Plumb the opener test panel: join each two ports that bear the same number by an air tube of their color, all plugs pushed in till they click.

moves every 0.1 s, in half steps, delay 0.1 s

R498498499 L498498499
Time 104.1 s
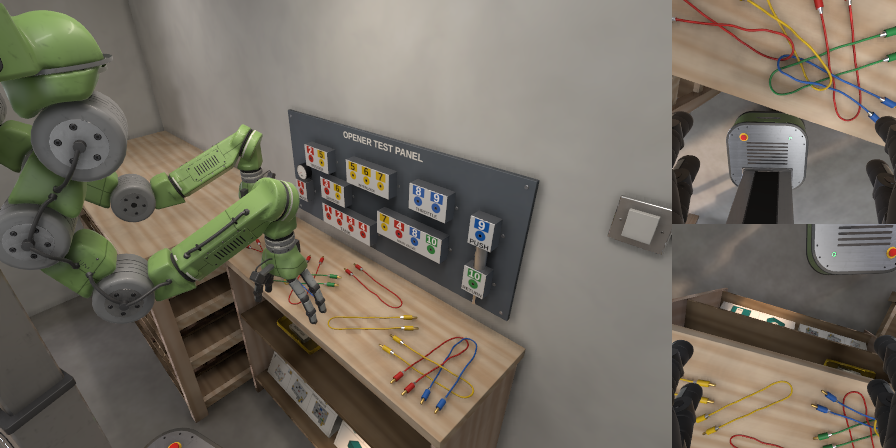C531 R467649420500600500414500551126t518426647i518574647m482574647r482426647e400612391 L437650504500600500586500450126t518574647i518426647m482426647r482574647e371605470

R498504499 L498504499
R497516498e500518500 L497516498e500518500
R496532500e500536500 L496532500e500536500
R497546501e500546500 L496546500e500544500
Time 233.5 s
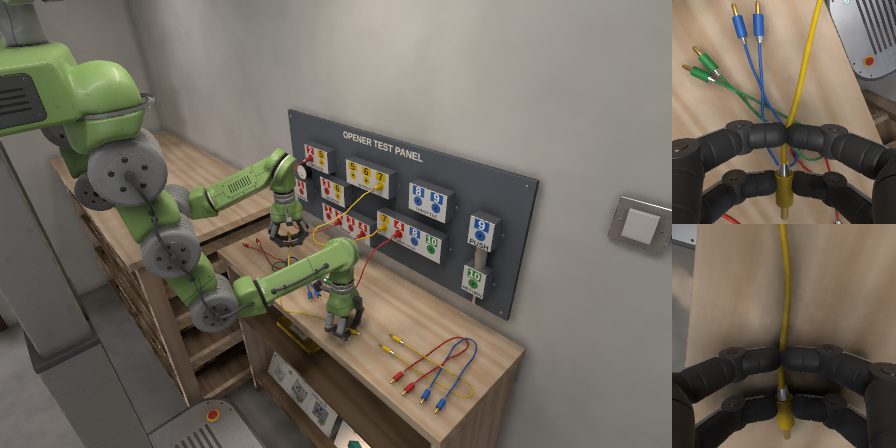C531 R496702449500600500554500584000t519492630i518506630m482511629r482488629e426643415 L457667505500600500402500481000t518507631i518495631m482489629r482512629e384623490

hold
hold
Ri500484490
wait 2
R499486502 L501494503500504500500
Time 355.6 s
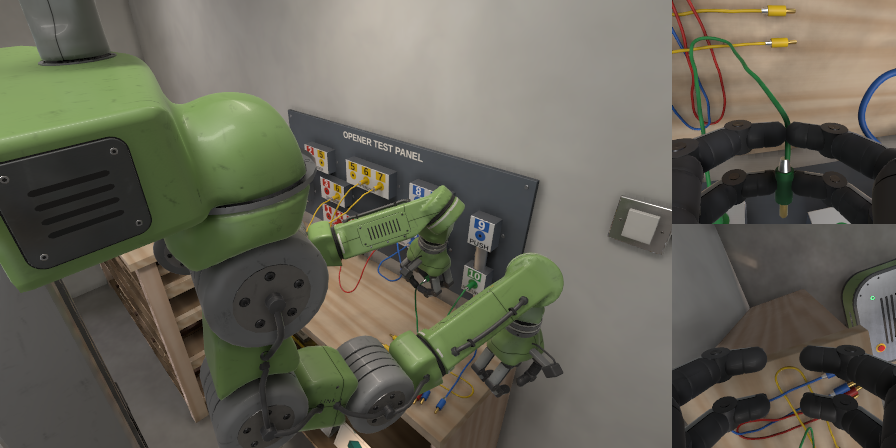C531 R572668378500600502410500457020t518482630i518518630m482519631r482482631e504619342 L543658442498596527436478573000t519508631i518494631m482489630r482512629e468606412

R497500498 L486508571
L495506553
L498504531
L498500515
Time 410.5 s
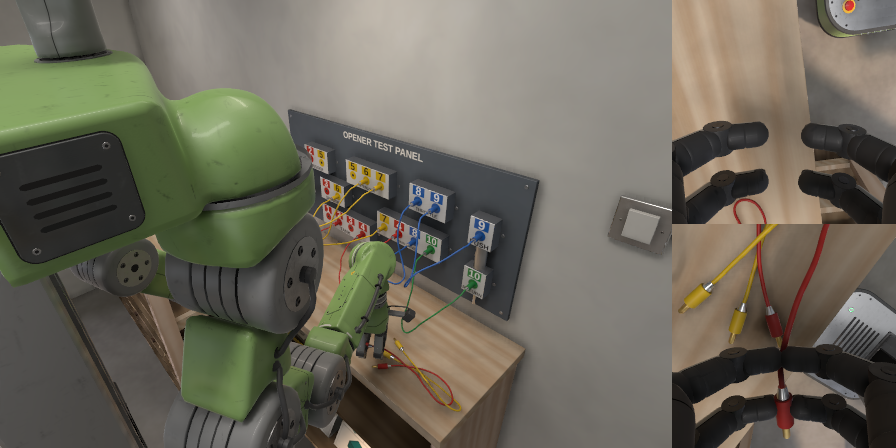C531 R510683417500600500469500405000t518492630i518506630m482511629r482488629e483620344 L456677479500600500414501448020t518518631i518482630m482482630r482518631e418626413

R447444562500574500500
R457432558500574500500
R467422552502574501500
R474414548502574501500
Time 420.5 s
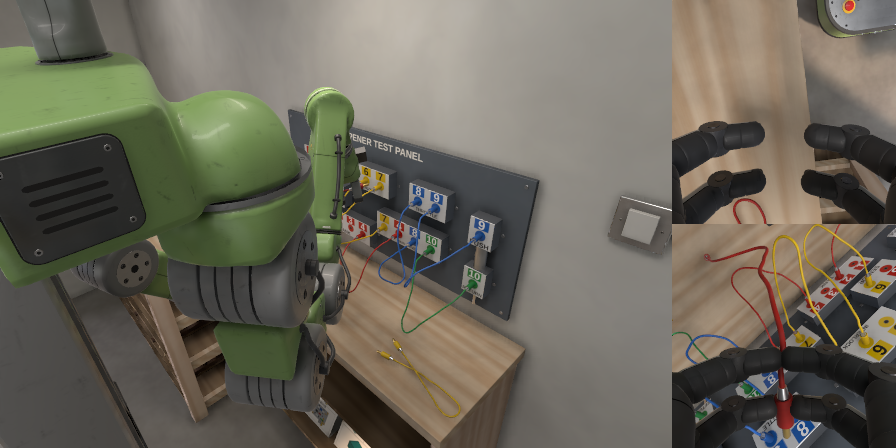C531 R503606457511587548488454588000t518492630i518505630m482511629r482488629e486606376 L455677479501600500414501448024t518520631i518480630m482480630r482520631e418626413

R560620398469520509500 L501498494
R566620388468524511500 L508498486500498500500
R565620385465524512500 L519498476
R560622378463524515500 L539498458500496500500
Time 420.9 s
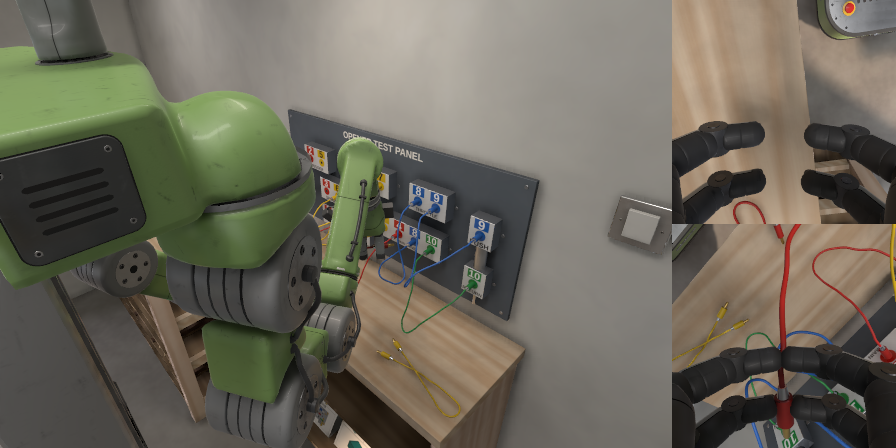C531 R516633435510596525505475597000t518492630i518505630m482511629r482488629e488615362 L457677478501600500415501448024t518520631i518480630m482480630r482520631e418626412

R556620373465524516500 L558500441500492500500
R564614380472522512500 L570502428500488500500
R571604391482522508500 L580500424500488500500
R562576414492518505500 L580500431498488499500
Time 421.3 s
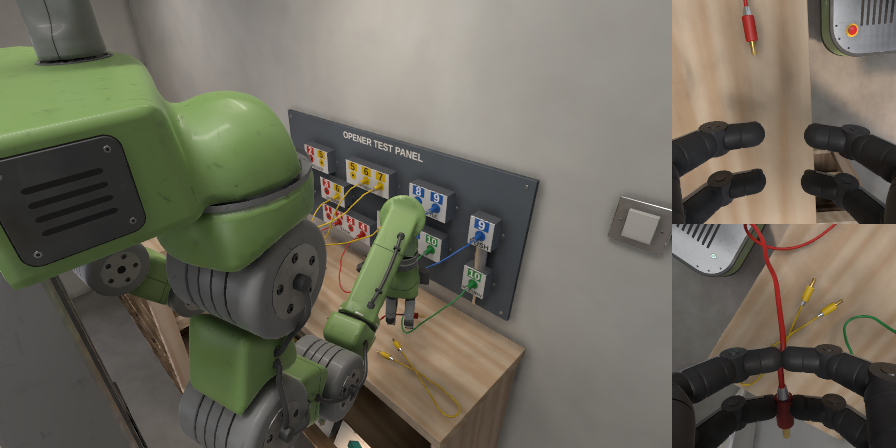C531 R529658409501600502523498597000t518492630i518505630m482511629r482488629e489622348 L470677465500600501418500442024t518520631i518480630m482480630r482520631e418627409

R548548435497514501500 L573502443498490499500
R525520466 L554502460498492499500
R506504490 L532500477
L513500489
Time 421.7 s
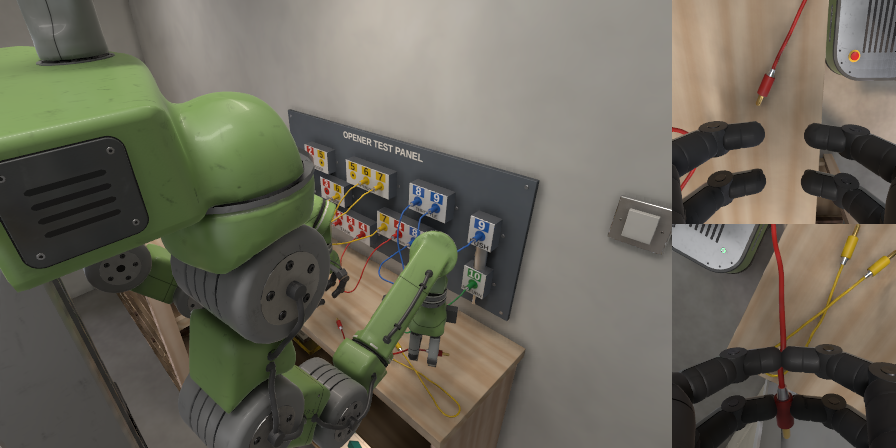C531 R538668397500600500531500595000t518492630i518505630m482511629r482488629e489628342 L484678454499600500423500437024t518520631i518480630m482480630r482520631e422628410

Re492456493 Le499494497
hold
R498498499501502498500
hold
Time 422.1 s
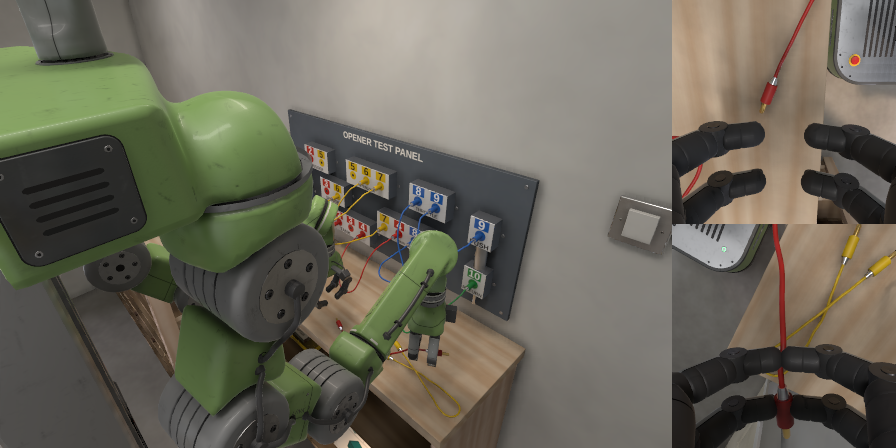C531 R537667397500600499531501595000t518492630i518505630m482511629r482488629e488622341 L485678453500600500423500437024t518520631i518480630m482480630r482520631e423628410

R500498500
hold
hold
hold
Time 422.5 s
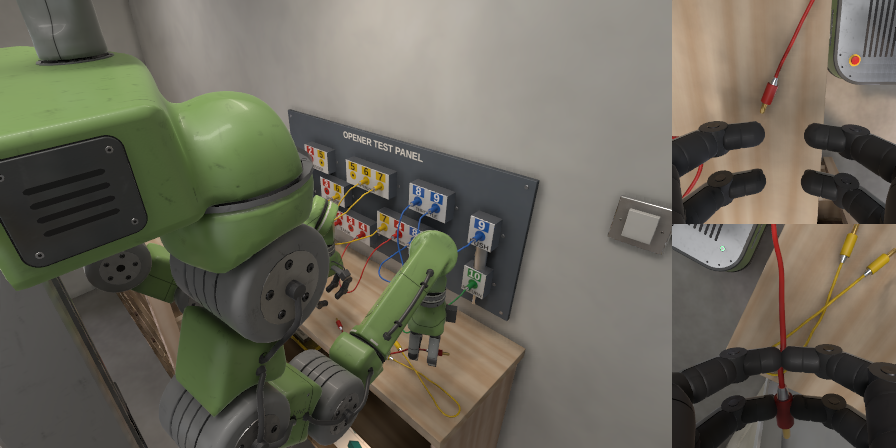C531 R538667397500600499532500595000t518492630i518505630m482511629r482488629e488623341 L485678454500600500422500437024t518520631i518480630m482480630r482520631e423628410

R497498501
R497498501
Re502486501
hold
Rr500515492
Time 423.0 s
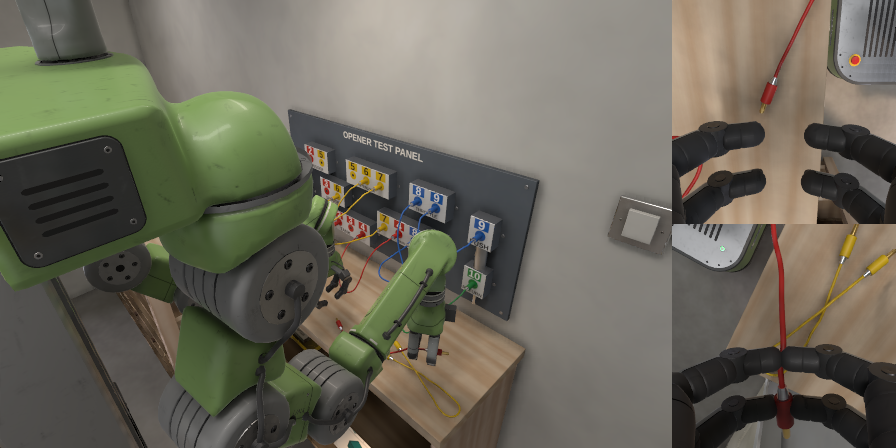C531 R537667398501600499532500595000t518492630i518505630m482511629r482488629e488622341 L485678453500600500422500437024t518520631i518480630m482480630r482520631e423628410

hold
L500502496501502498500
Rm500486493 L505508491501510498500
L513522487500520500500
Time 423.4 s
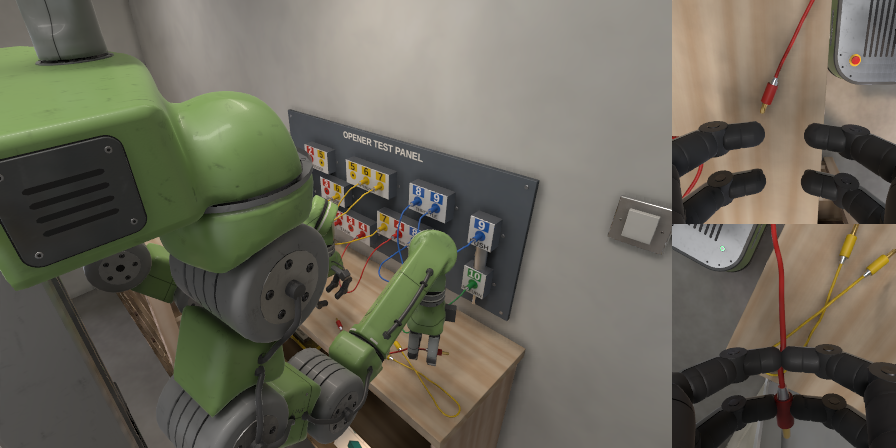C531 R537667398501600499532500595000t518492630i518505630m482511629r482488630e488622341 L485678453500600500422500437024t518520631i518480630m482480630r482520631e422628410

L521538480500530500500
L525552478500536500500
L527562479500536500500
L523566481501530498500
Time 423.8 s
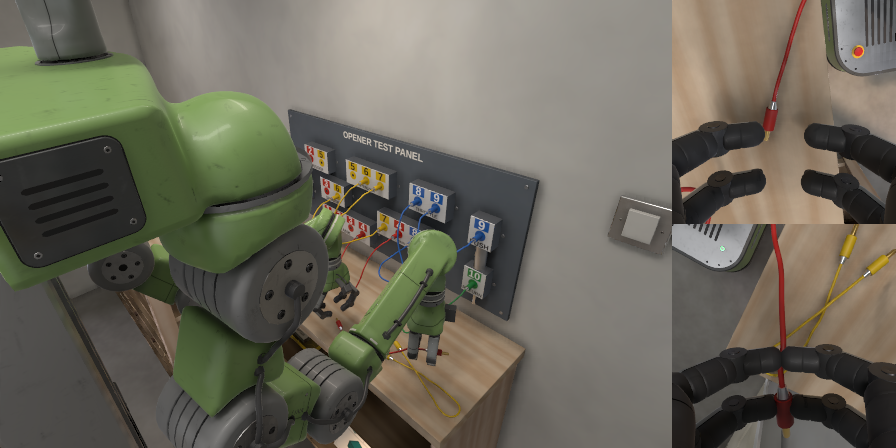C531 R537667398501600499532500595000t518492630i518505630m482511629r482488630e488622341 L489686450500600500411500454024t518520631i518480630m482480630r482520631e424630410

L515564486501520498500
L508552491
L503534495
L499518497
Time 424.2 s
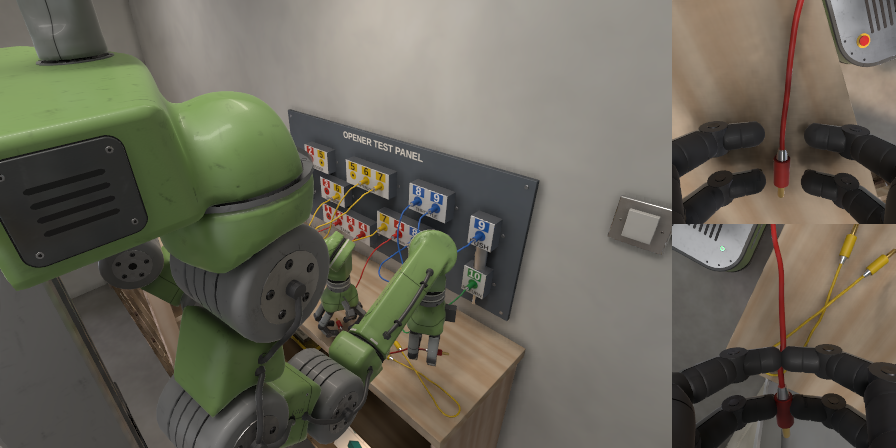C531 R537667398501600499532500595000t518492630i518505630m482511629r482488630e488622341 L493699447500600500405500469024t518520631i518480630m482480630r482520631e426633410

L498506499
hold
L498500499500502500500
hold
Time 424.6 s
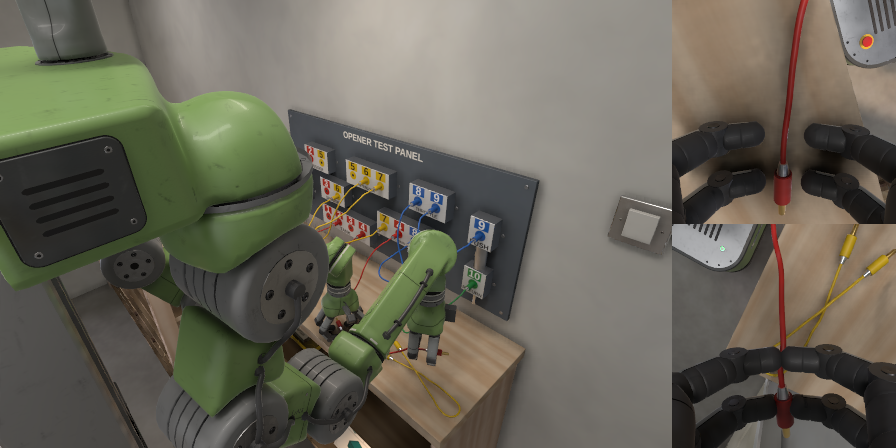C531 R537667398501600499532500595000t518492630i518505630m482511629r482488630e488622341 L494702446500600500405500469024t518520631i518480630m482480630r482520630e426633410

Lt500501500
L497500501t500494500i500505500m500505500r500495500
hold
Lt500495500
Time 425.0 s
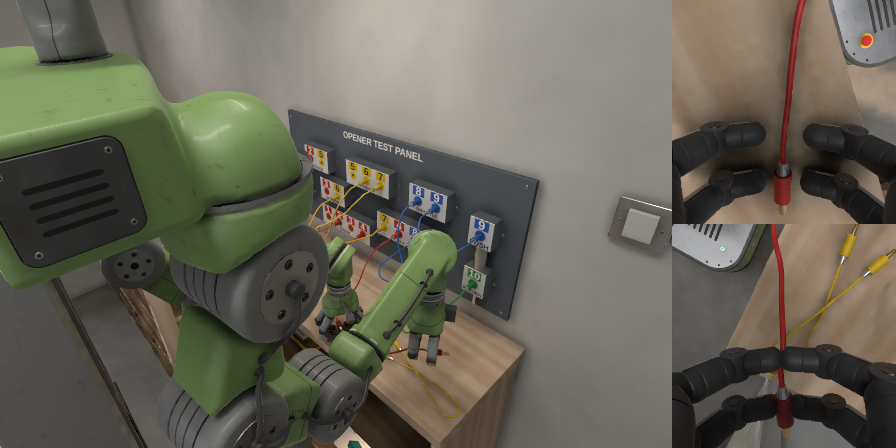C531 R537667398501600499532500595000t518492630i518505630m482511629r482488630e488622341 L493702447500600500405500470023t518519630i518480630m482481630r482520630e426633410

Lt500498500i500505500m500505500r500495500
Lt500498500i500505500m500505500r500495500
hold
Lt500497500i500505500m500500501r500500501
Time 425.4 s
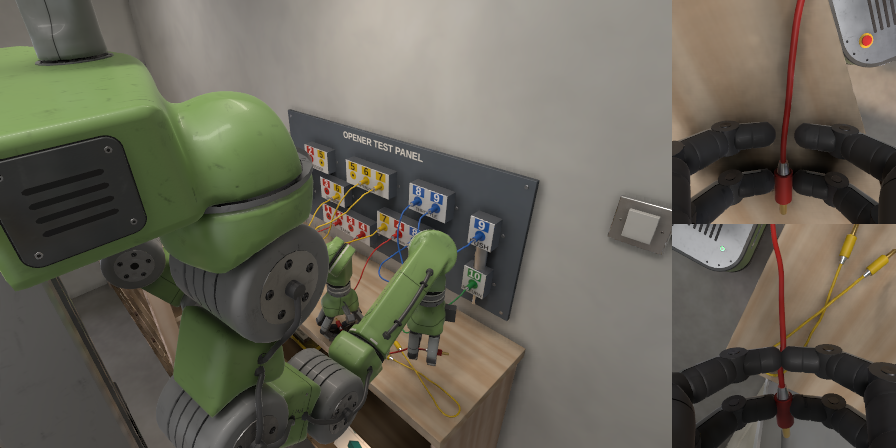C531 R537667398501600499532500595000t518492630i518505630m482511629r482488630e488622341 L493702447500600500405500470010t518513630i518487630m482487631r482513631e426633410

Lt500497500i500505500m500499500r500501500
Lt500496500i500505500
Lt500496500i500505500
Lt500496500i500505500
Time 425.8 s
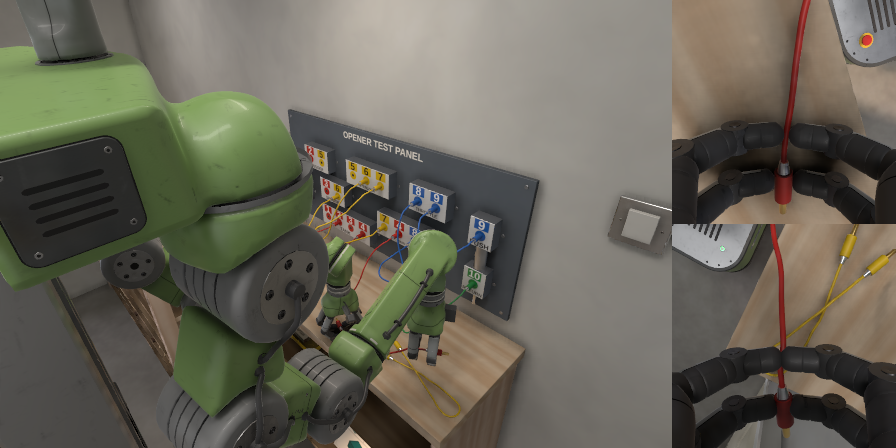C531 R537667398501600499532500595000t518492630i518505630m482511629r482488630e488622341 L493702447500600500405500470002t518510631i518492631m482486631r482514631e426633410

Lt500496500i500505500
Lt500496500i500506500
Lt500499499i500504498m500503499r500497499
L497502501t500494495i500510493m500509495r500491495
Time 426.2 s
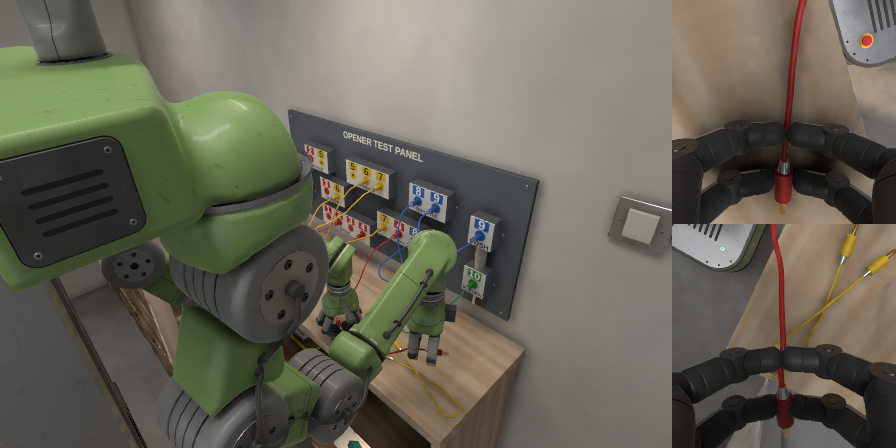C531 R537667398501600499532500595000t518492630i518505630m482511629r482488630e488622341 L494702447500600500405500470000t518509632i518493632m482486631r482514631e426633410

Lt500490493i500515489m500515492r500485492
Lt500489492i500516488m500515491r500485491
Lt500490493i500516489r500486492
Li500515490m500514492
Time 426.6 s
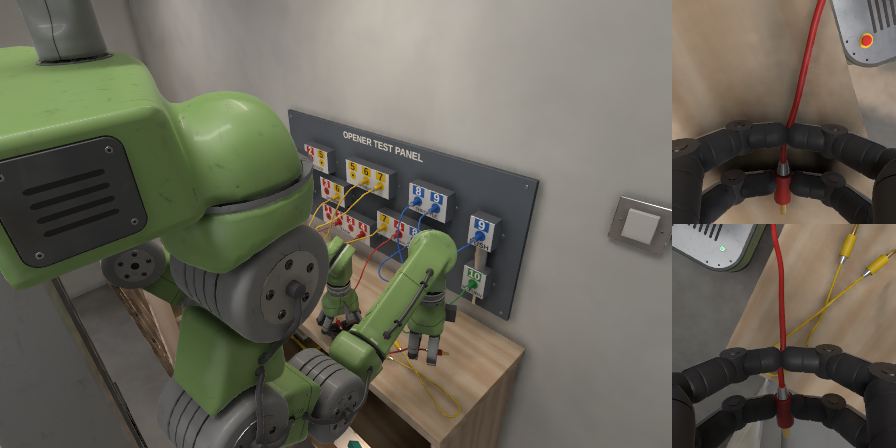C531 R537667398501600499532500595000t518492630i518505630m482511629r482488630e488622341 L493702447500600500405500470000t518508630i518495630m482488629r482511629e426633410

Lr500487493
R494498503500496500500 L498494499
R487498511498492499500 L498484499
R471498525497480498500 L496466502500508500500
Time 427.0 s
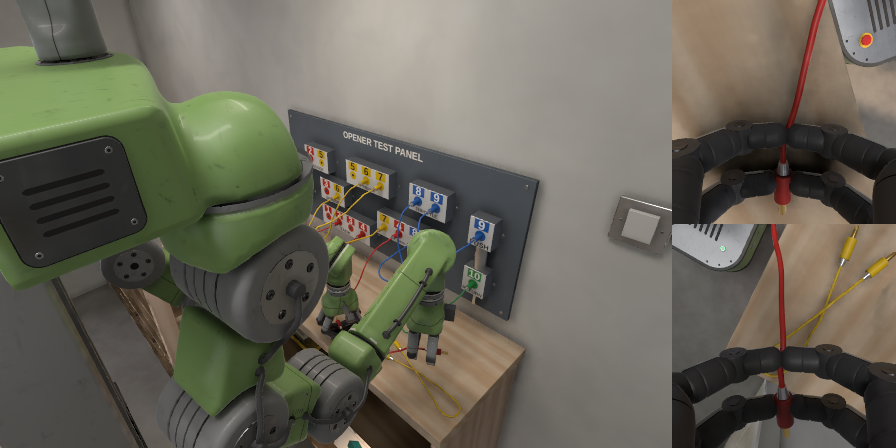C531 R537667398501600499530501595000t518492630i518505630m482511629r482488630e488622341 L493701447500600500405500470000t518507630i518495630m482488629r482511629e426633410

R453498540494462494500 L490444506503520499500
R439498552493446491500 L480430511504540500500
R432498560493438489500 L468424516506566501500
R430498563493436489500 L461422523509584501500
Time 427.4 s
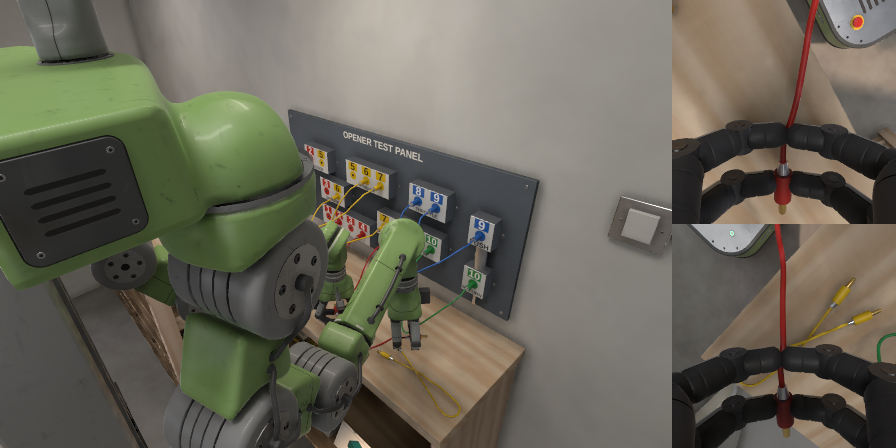C531 R527667408506600496499504600000t518492630i518505630m482511629r482488630e486621344 L490689449501600502400501492000t518507630i518495630m482488629r482511629e423631409

R432496564495436488500 L455422529510592499500
R437498560497438489500 L453430533508590498500
R441498556499440490500 L455438536508584498500
R454498547501452491500 L463450531506568497500
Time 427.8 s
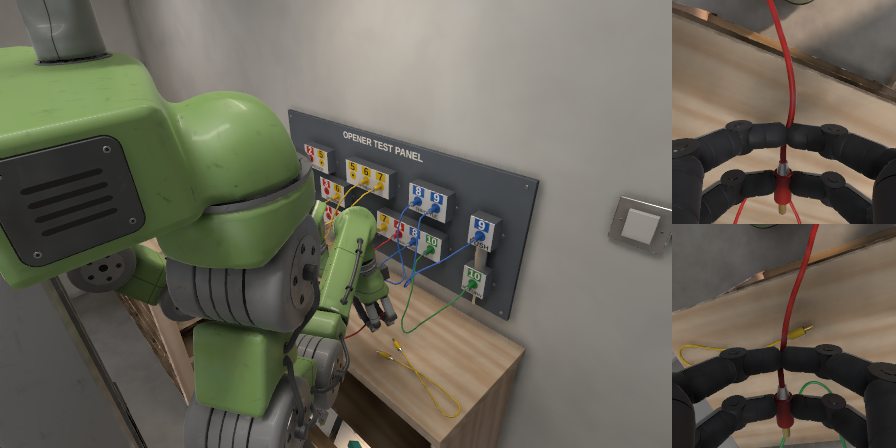C531 R513667422518598497454511588000t518492630i518505630m482511629r482488630e483620350 L481673455506600507417501555000t518507630i518495630m482488629r482511629e417627406

R468498530501472494500 L476466521504542500500
R482498515501488498500 L488482509502520501500
R495498504502496501500
Re500490496 Le496484495
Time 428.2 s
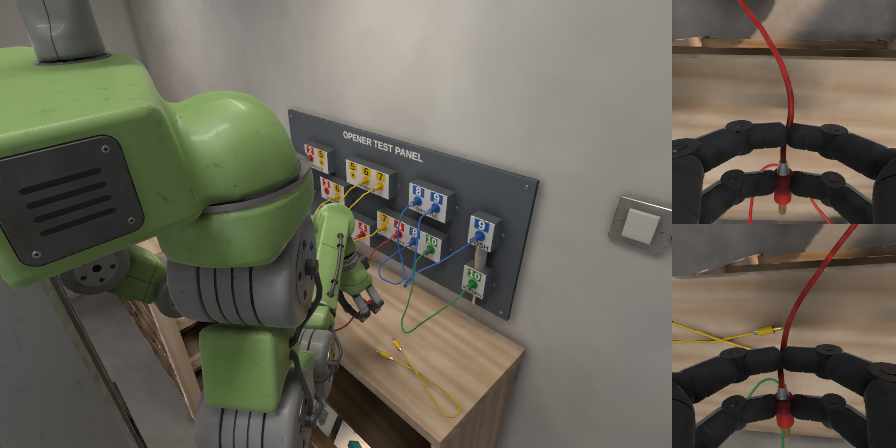C531 R507667428522598501439513578000t518492630i518505630m482511629r482488630e481620353 L476667460510599507435501576000t518507630i518495630m482488629r482511629e415623405

Ri500484490
hold
hold
R498500499t500510493 L498498499
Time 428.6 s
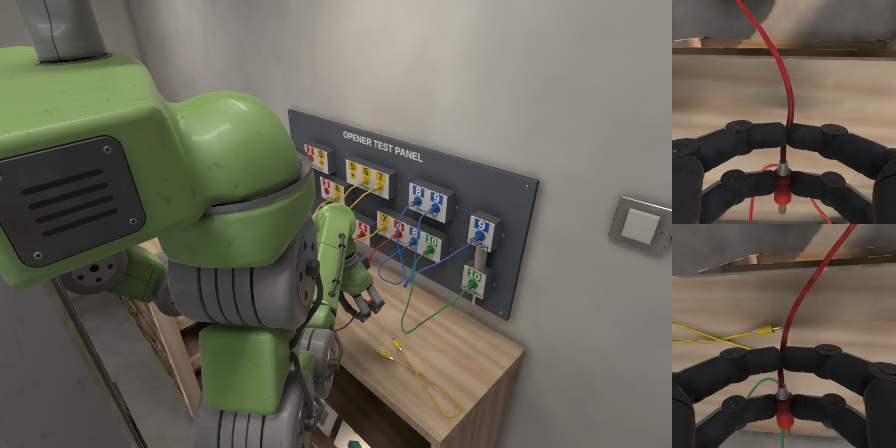C531 R507667428521598501438513578000t518492631i518505630m482511629r482488630e481618352 L477667460509599507435500576000t518507630i518495630m482488629r482511629e415622405

hold
B500501500
R499498497 B500502500
B500504500
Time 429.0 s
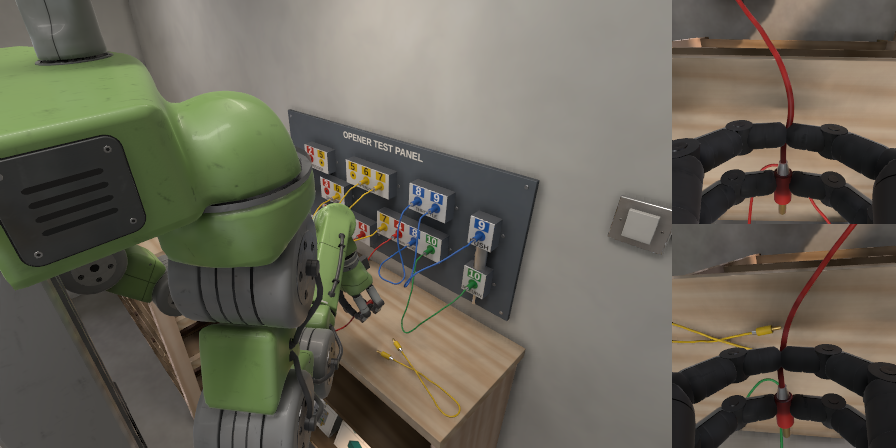C531 R507667428521598501438513578000t518492631i518505630m482511629r482488630e481618353 L476667460509599507435500576000t518507630i518495630m482488629r482511629e415622405

B500506500
B500507500
B500508500
B500509500
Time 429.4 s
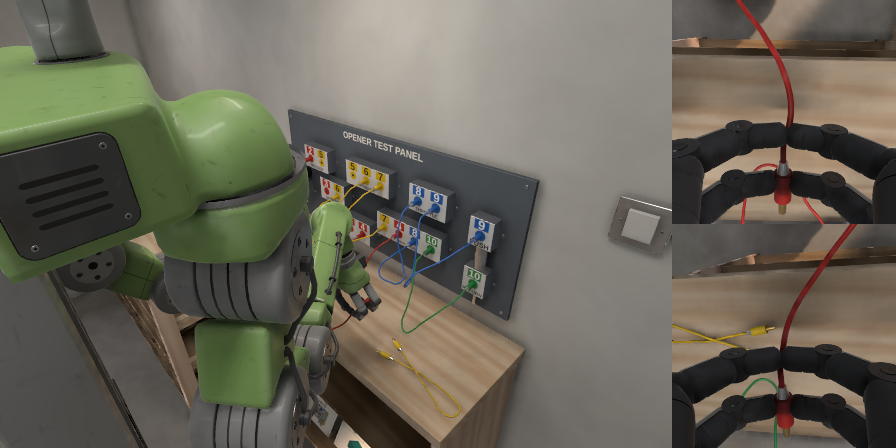C531 R505667430521598501438512578000t518492631i518505630m482511629r482488630e480618354 L475667462509599507435500576000t518507630i518495630m482488629r482511629e413622407

B500510500
B500510500
B500510500
B500510500
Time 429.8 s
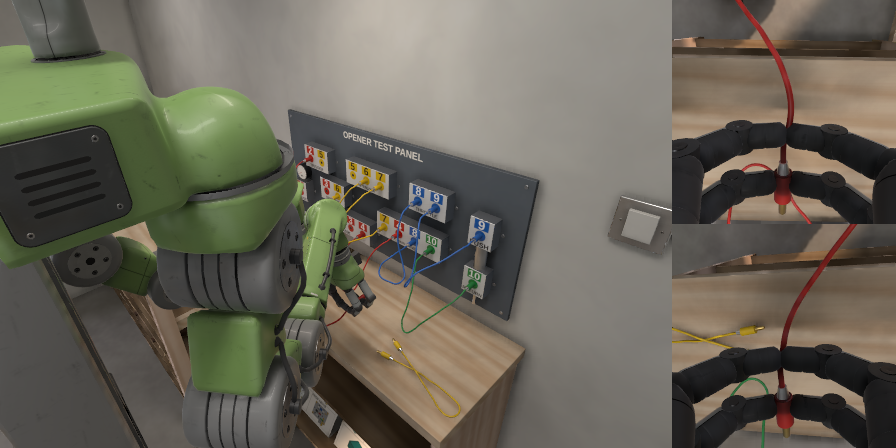C531 R502667433521598501438513578000t518492631i518505630m482511629r482488630e477618357 L472667465509599507435500576000t518507630i518495630m482488629r482511629e410622410

B500509500
B500509500
B500508500
B500507500
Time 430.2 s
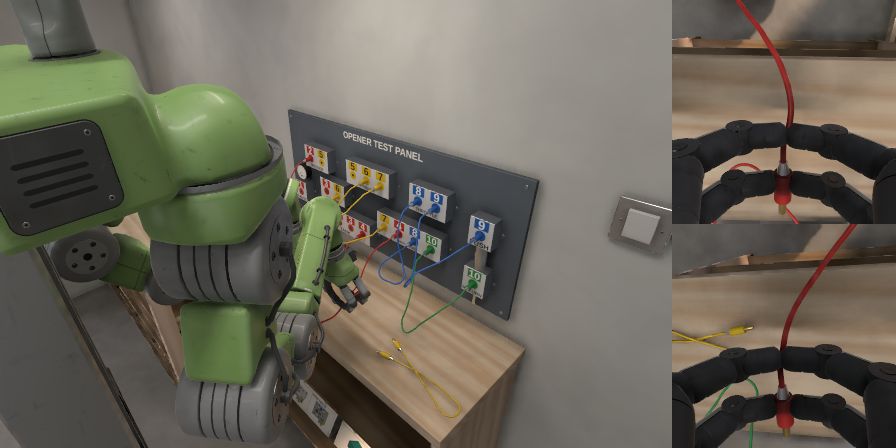C531 R500667436521598501438513578000t518492631i518505630m482511629r482488630e474618360 L469667468509599507435501576000t518507630i518495630m482488629r482511629e408622413

B500505500
B500504500
B500503500
B500502500
